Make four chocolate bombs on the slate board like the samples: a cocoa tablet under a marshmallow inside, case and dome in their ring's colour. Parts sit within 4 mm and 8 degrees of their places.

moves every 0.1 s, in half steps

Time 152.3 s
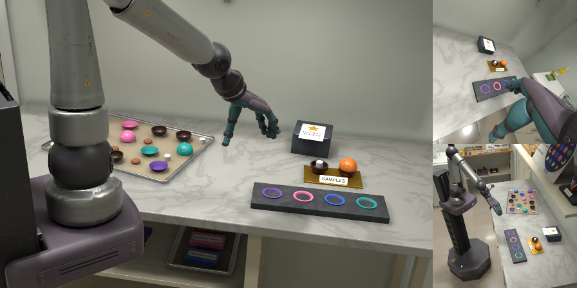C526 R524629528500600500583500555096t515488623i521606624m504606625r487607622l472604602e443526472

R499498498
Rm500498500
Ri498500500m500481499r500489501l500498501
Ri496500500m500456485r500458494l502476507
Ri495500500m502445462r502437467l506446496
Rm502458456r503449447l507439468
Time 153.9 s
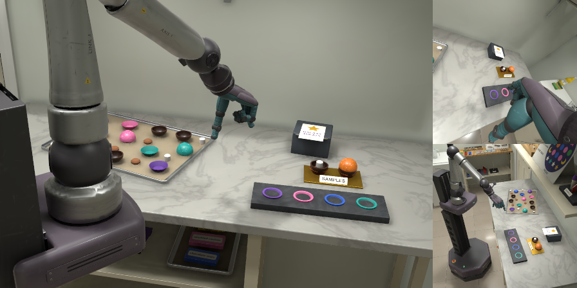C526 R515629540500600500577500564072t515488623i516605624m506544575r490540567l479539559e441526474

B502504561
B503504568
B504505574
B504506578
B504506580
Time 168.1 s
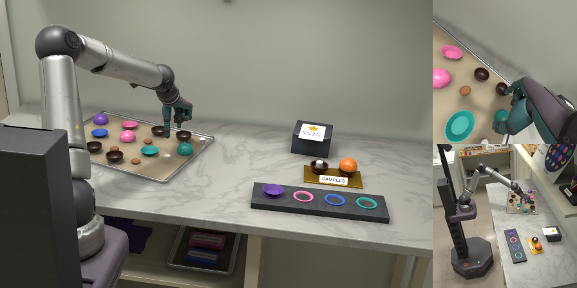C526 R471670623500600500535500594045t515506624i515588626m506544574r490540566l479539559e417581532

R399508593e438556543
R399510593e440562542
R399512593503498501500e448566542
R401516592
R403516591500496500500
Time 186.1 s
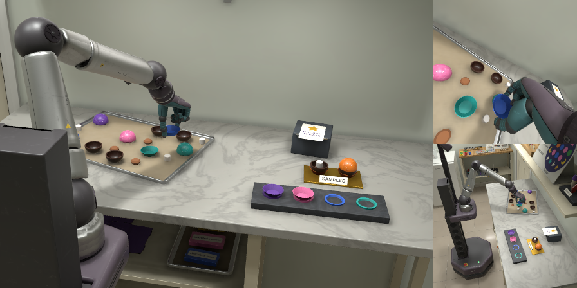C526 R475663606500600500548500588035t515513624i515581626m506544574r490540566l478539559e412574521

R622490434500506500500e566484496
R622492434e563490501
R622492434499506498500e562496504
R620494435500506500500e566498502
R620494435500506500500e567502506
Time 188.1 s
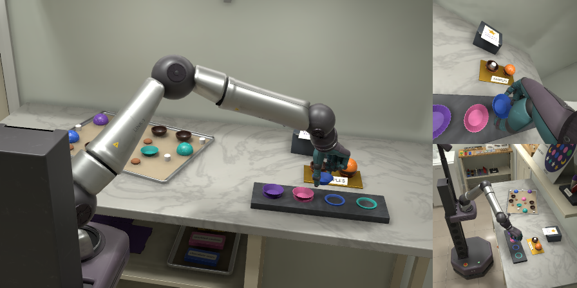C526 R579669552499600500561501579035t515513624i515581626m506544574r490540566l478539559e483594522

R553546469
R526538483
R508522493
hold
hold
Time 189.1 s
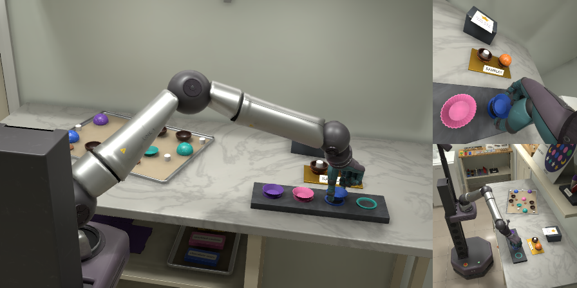C526 R589677547500600500562500578035t515513624i515581626m506544574r490540566l478539559e490600521

hold
R497498499
hold
hold
hold
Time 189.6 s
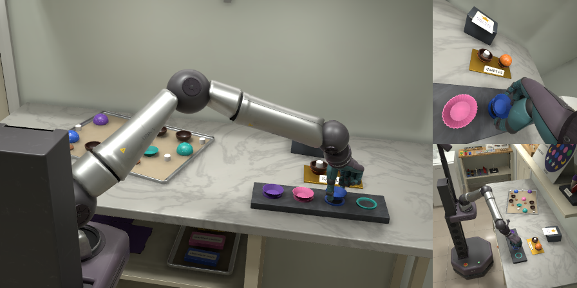C526 R588677547500600500562500578035t515513624i515581626m506544574r490540566l478539559e489600521

R497506497
R497512497
R497516497
R497512497
R497508497
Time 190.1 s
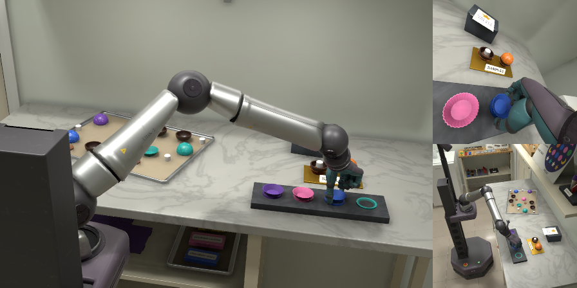C526 R588679547500600500562500578035t515513624i515581626m506544574r490540566l478539559e490600521

hold
hold
hold
R497496499t500493500i500506500
hold
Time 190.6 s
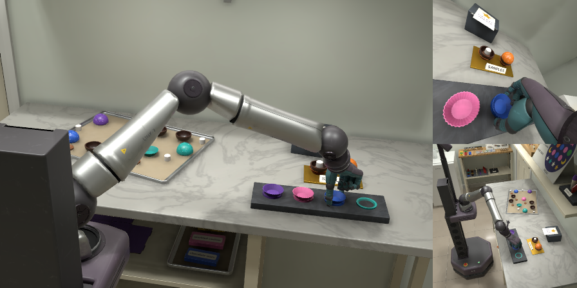C526 R588680547500600500562500578039t515510624i515584626m506544574r490540566l478539559e490600521

R497492499
R497490499i500502500
R499478498
R494466502
R474458510
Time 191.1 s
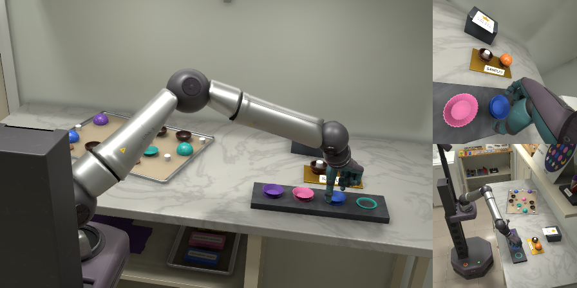C526 R588676547500600500562500578045t515506624i515587626m506544574r490540566l478539559e489599520

R449458524500502500500
R418466539e427450527
R396472550500504500500
R383480556500504500500
R381484556500506500500
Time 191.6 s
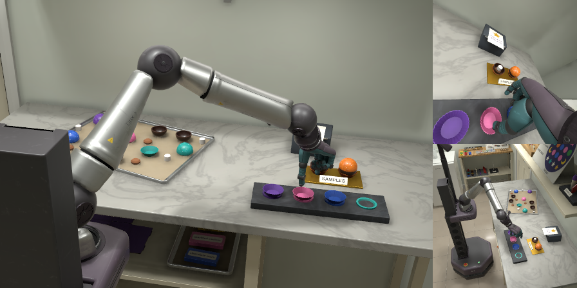C526 R568670557501600500564499577045t515506624i515587626m506544574r490540566l478539559e473588525

R381490556
R380492557498506501500e401460512
R380494557e401466510
R380496557500504500500e404470507
R381498556501504502500
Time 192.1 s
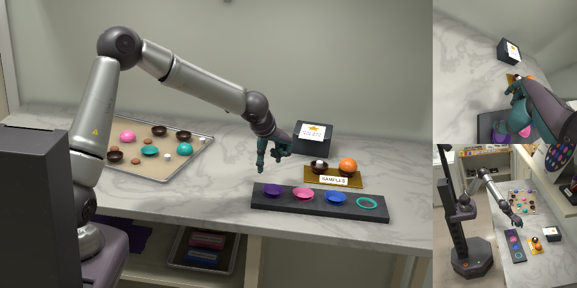C526 R545668568501600500567500574045t515506624i515587626m506544574r490540566l478539559e451578527

R381498556501506502500
R381500556
R381502556500504500500
R381504556500504500500e407498504
R381504556500506500500
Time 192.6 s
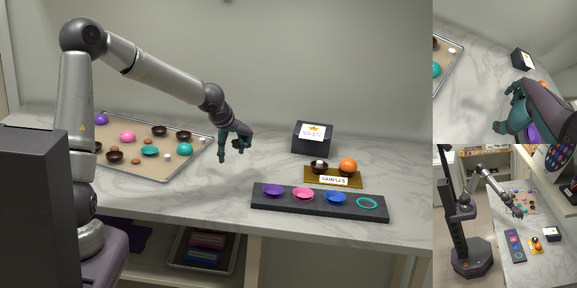C526 R519669581500600500570500572045t515506624i515587626m506544574r490540566l478539559e432574526

R380506559
R381506556500504500500
R381508556500504500500
R383508556500506500500e393538513
R384510558e392548515
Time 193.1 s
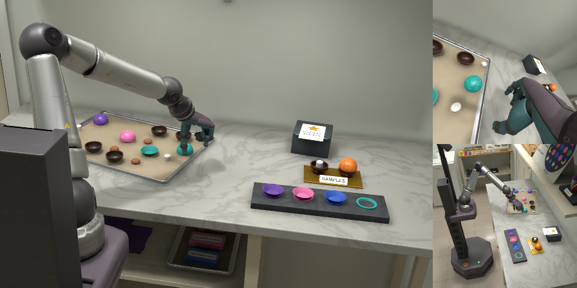C526 R490671595500600500573500569045t515506624i515587626m506544574r490540566l478539559e410579527

R384512558500504500500
R384514558500504500500
R385516555500506500500
R390520551
R402522548501504502500
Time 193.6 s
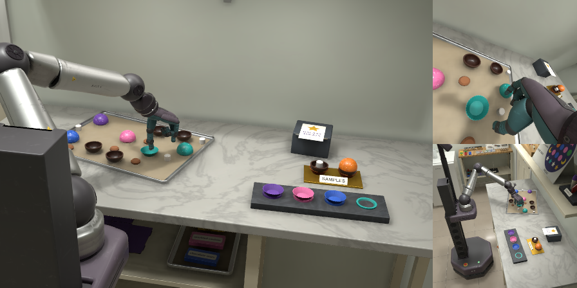C526 R464674608501600500575499566045t515506624i515587626m506544574r490540566l478539559e388591529

R425528536
R453530523501502502500
R476522510
hold
hold
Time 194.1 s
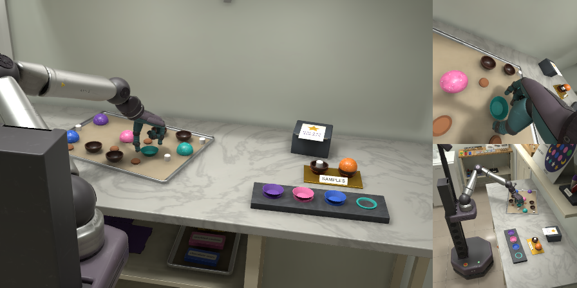C526 R455679612500600500576500565045t515506624i515587626m506544574r490540566l478539559e381598529

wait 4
R505500496
hold
hold
R504498499
hold
hold
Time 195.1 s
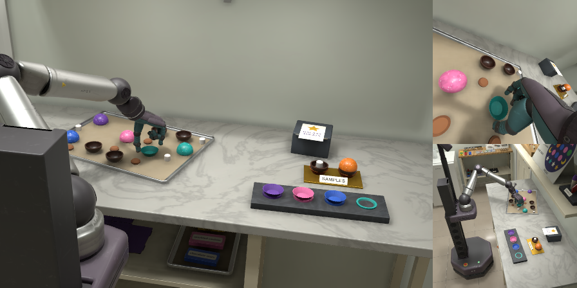C526 R456679612500600500576500565045t515506624i515587626m506544574r490540566l478539559e381598530

R501512497e494514506
R499524498e495518510
R499528498
R500520500
R502510499
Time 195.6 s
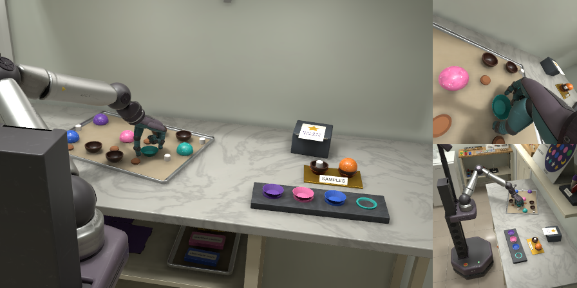C526 R456683612500600500576500565045t515506624i515587626m506544574r490540566l478539559e381600531

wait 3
Rt500505500i500496500
hold
hold
Rt500499500i500501500
Rt501500500i500499500m500500499r500500499
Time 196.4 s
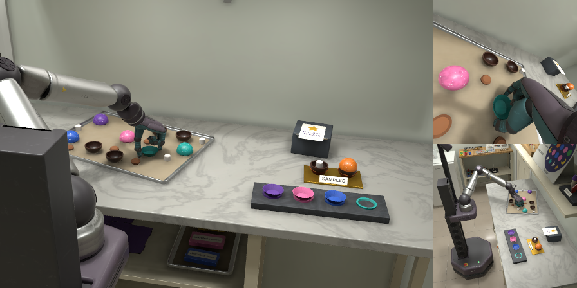C526 R456684612500600500576500565040t515510624i515584626m506544574r490540566l478539559e381600531

Rt500502500i500497500m501500500r499500500
Rt500501500i500499500m500500499r500500499
Rt500501500i500499500
Rt500501500i500499500m499500500
hold
Rm500500499l500500499
Rt500501500i500499500m501500500l501500500
R501496497t500501500
R503476497i500499500
R508456493m500500501r500500501l500500501
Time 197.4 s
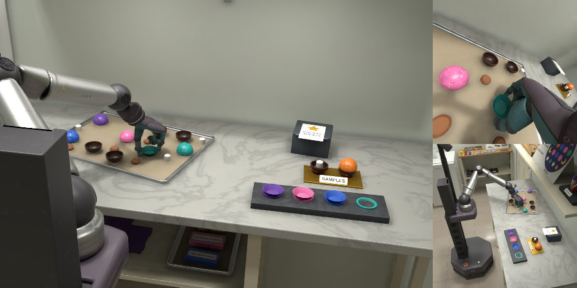C526 R456684612500600500576500565035t515512624i515581626m506544573r490540565l479539559e381600531

R538446482
R575450464500502500500
R606464452
R619474446500504500500e574452508
R624482442e581456510
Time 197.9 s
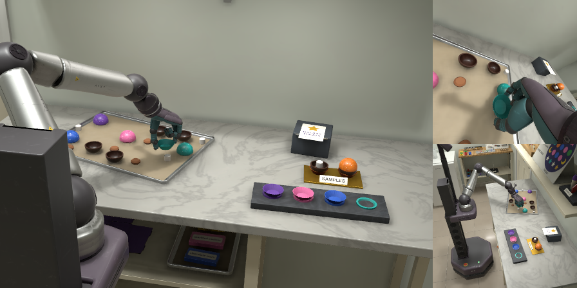C526 R471674605500600500577500564035t515512624i515581626m506544574r490540566l479539560e391590530

R626484441500504500500e585460511
R626488441e593462508
R626490441500504500500
R626490441
R626490441
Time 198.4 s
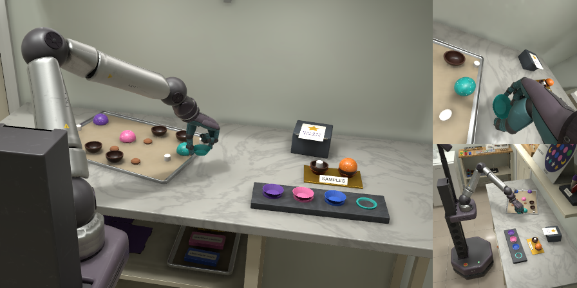C526 R496672594500600500578500562035t515512624i515581626m506544574r490540566l479539560e411582532

R626492441500504500500e596486505
R626492441e592494507
R624494442500504500500e592500507
R624494442e594504504
R626492441502504499500
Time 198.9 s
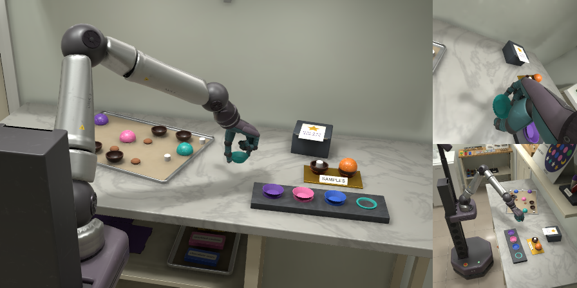C526 R524670582499600500579501561035t515512624i515581626m506544574r490540566l479539560e433580533

R626494441
R626494441499504498500
R624494442499504498500e594528504
R624494442e593534502
R624496442502504499500e597538497
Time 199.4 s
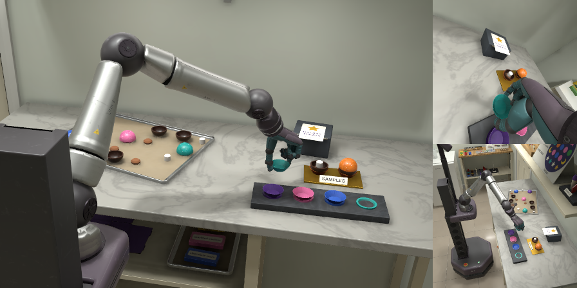C526 R552669569500600500581500559035t515512624i515581626m506544574r490540566l479539560e454585533

R624498442e600542492
R624498442502504499500
R624500442
R622502443500504500500
R622506441
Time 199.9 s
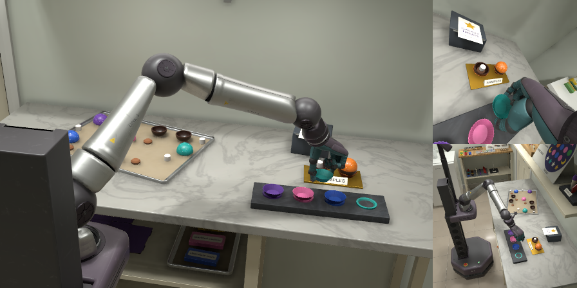C526 R583669556499600500583501556035t515512624i515581626m506544574r490540566l479539560e477596530

R622508443499504498500
R615514445501504497500
R602520451e591586450
R573530465
R543536478
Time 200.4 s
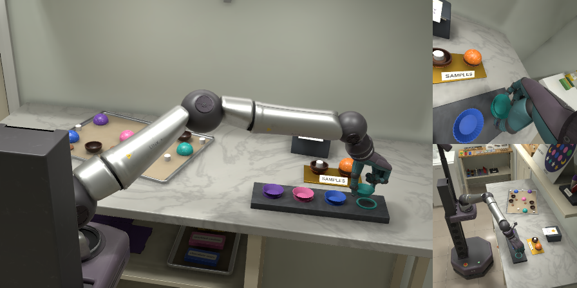C526 R607673545499600500584501555035t515512624i515581626m506544574r490540566l479539560e498613520

R518528492
hold
hold
hold
hold
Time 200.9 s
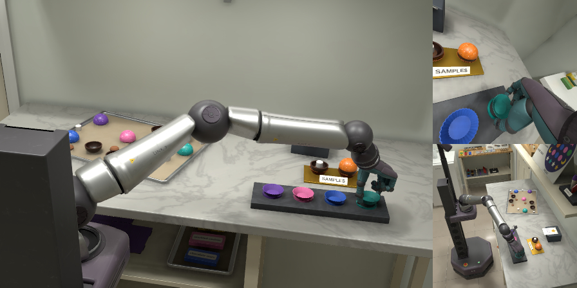C526 R610677544500600500584500555035t515512624i515581626m506544574r490540566l479539560e501616518

hold
R496496499
R493496498
hold
hold
R497498499
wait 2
R497504499
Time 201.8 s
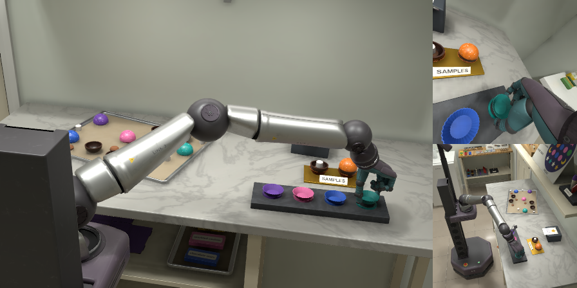C526 R609677544500600500584500555035t515512624i515581626m506544574r490540566l479539560e500616519

R497512499
R497516499
R497514499
hold
hold
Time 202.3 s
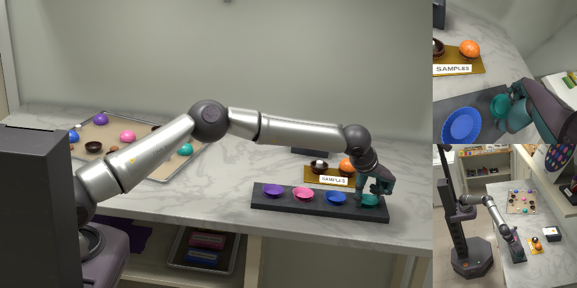C526 R609680544500600500584500555035t515512624i515581626m506544574r490540566l479539560e501617519

R497498499
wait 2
R497496499t500495500i500505500
R497494499
hold
R497490499
R497478499
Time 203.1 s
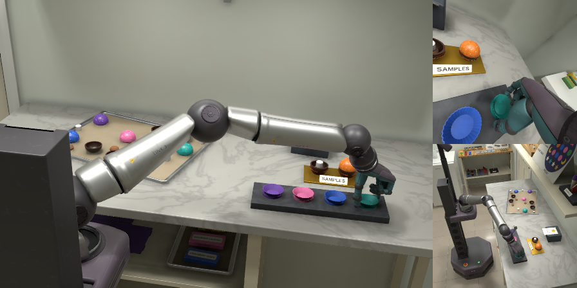C526 R609679544500600500584500555042t515508624i515585626m506544574r490540566l479539560e500616519

R494466502
R477458514
R453458531500498500500
R426460553500494500500
R408468567500492500500
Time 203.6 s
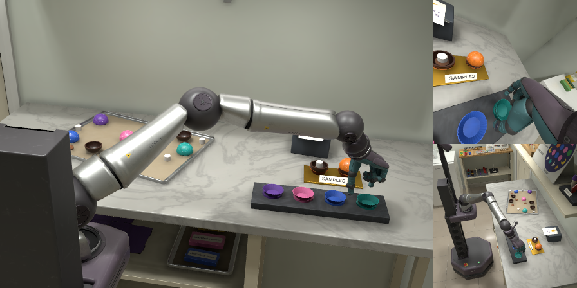C526 R605672547500600500583500555042t515508624i515585626m506544574r490540566l479539560e494609523

R396476575500492500500e414442554
R392482576500492500500e411448551
R392486576500492500500e411454545
R392488576498492501500e413458538
R392490578498492501500e416462533
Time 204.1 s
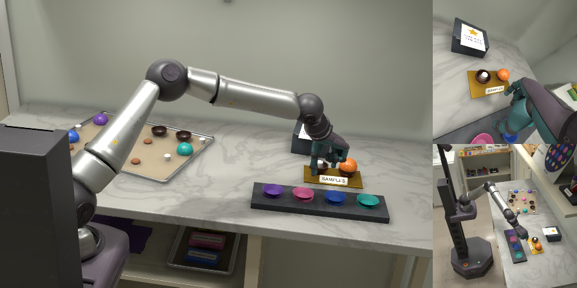C526 R580668566500600500580500561042t515508624i515585626m506544574r490540566l479539560e475597533

R392490578500492500500e417468528
R392492578500492500500
R392496578500492500500
R392496578501492502500
R392498578501492502500
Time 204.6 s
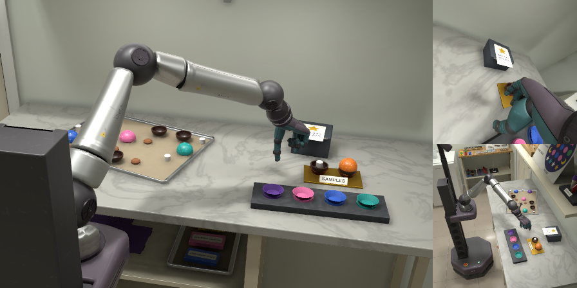C526 R556667583500600500576500565042t515508624i515585626m506544574r490540566l479539560e456590538

R392498578500492500500e424492520
R392500578500492500500e422498520
R392500578500492500500
R394502577500492500500
R394504577500492500500
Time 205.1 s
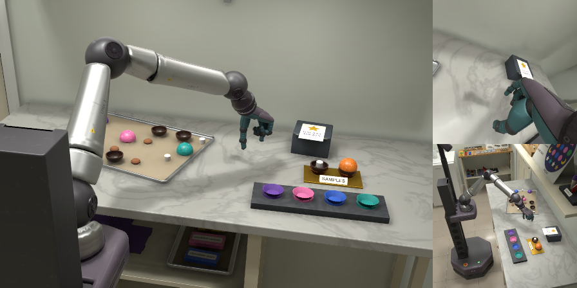C526 R532667601500600500572500570042t515508624i515585626m506544574r490540566l479539560e440589541

R392506578500492500500
R392506578500492500500e433518519
R394506577500492500500e435522519
R394508577500492500500e437526520
R394512577501492502500e443528518
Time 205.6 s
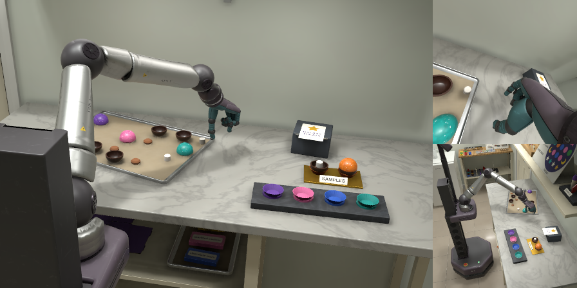C526 R509668618500600500567500574042t515508624i515585626m506544574r490540566l479539560e425592544

R394514575501492502500e445532517
R396516577500492500500e449536518
R403520571500492500500e454540519
R412524566500494500500
R433530548500494500500
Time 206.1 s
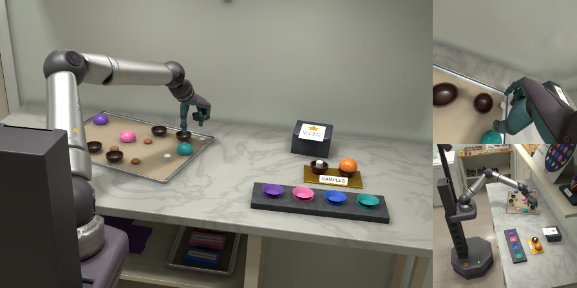C526 R486673635500600500563500578042t515508624i515585626m506544574r490540566l479539560e413600548

R455532531
R479524513
hold
hold
hold
hold
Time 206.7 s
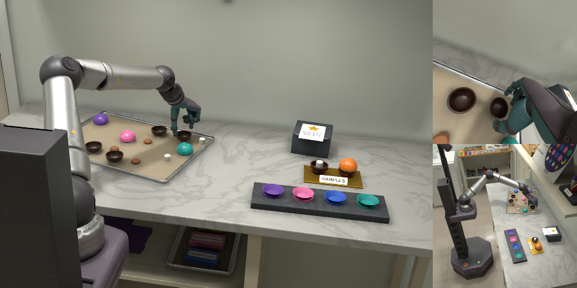C526 R480677639500600500562500579042t515508624i515585626m506544574r490540566l479539560e411603550

hold
R504498499
R506498498
hold
R503500497
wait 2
R501510497
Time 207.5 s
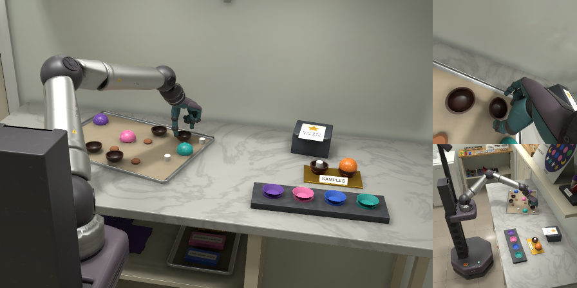C526 R481677639500600500562500579042t515508624i515585626m506544574r490540566l479539560e411603550

R501518496
R501522496
R501516497
R499510498
hold
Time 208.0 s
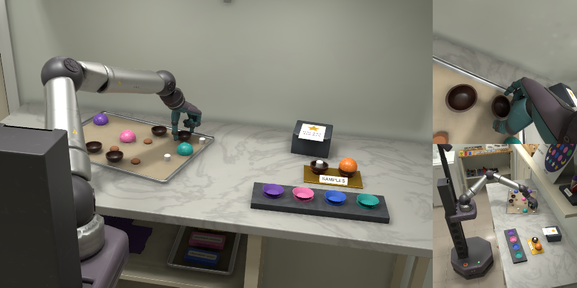C526 R481681639500600499562500579042t515508624i515585626m506544574r490540566l479539560e412605551

hold
hold
Rt500506500i500496500
hold
Ri500496500
Rt500504500i500496500
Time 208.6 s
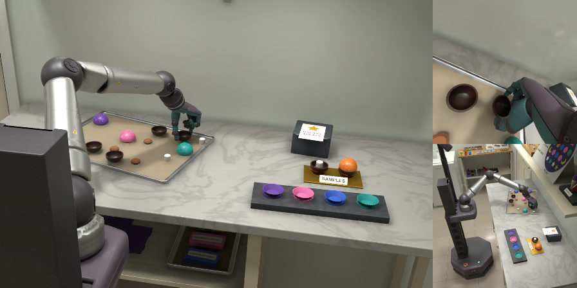C526 R481681639500600500562500579035t515513624i515582626m506544574r490540566l479539560e411605551

Rt500503500i500495500
Rt500503500i500495500
Rt501500500i500499500
Rt501505499i501495499m500500499r500500499l500500499
Rt501510499i501490499m500500497r500500497l500500497
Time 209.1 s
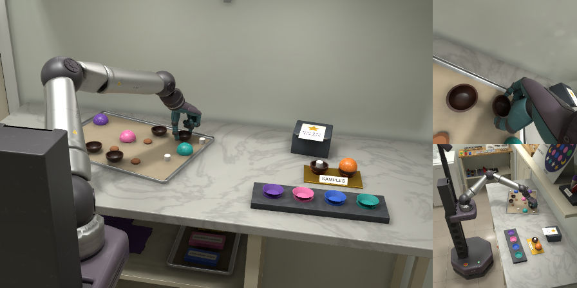C526 R481681639500600500562500579031t515515624i515578625m506544574r490540566l479539559e411605551

Rt500512498i501488498l501500497
R501494497m500500497r500500497
R503476497t500513498i501487498m500500497r500500497l501501497
R509454489m500500497r500500497
R528444464m500500497r500500497
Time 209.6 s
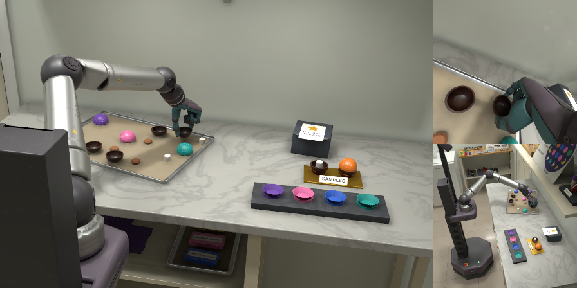C526 R481678639500600500562500579030t515516624i515577625m506544569r490540561l479540555e412603550

R550448434500502500500m500500497r500500497l500500498e514450470
R571456406e523442466
R580464395500504500500m500500497r500501497l500500498e530440461
R585472389500504500500
R585476389500504500500
